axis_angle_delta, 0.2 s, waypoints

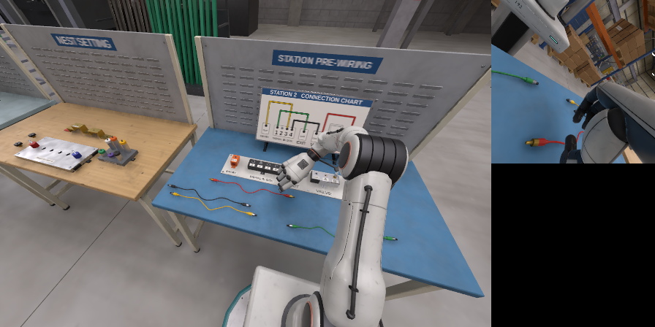R 561 129 77, -1 35 -94, -84 50 20, 15, tips 24 41 154, 24 92 156, 9 62 105, -14 57 94, -30 55 85. Base. Camera 20 178 780, 67 19 -72, 27 -96 0

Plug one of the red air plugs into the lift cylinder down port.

position: 0.1 0.2 -1.4; rotation: -0.77 0.07 0.63 22.1; gripper: 1.5; thumb: 0.0 0.0 0.0; index: 0.0 0.0 0.0; middle: 0.0 0.0 0.0; ring: -0.1 0.1 0.0; little: 0.0 0.1 0.0
base: 0.0 0.0 0.0
